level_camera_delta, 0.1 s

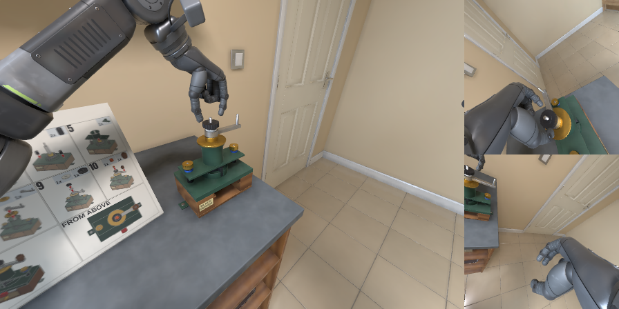R 321 64 187, 0 100 0, -1 0 100, 36, tips 15 21 124, 23 72 125, 6 72 126, -10 40 66, -21 39 60. L -50 124 394, 0 100 0, -70 0 -72, 31, tips 15 -15 124, 15 -79 126, 6 -43 74, -10 -41 66, -21 -39 60. Base. Head 0 17. Camera 367, 0 52 85, 100 0 0

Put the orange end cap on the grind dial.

R500500500500500500499t500500500r500500499l501500500 L483480494500495500493t500498500i500503499m500500500l500500500 B500500500 E500501
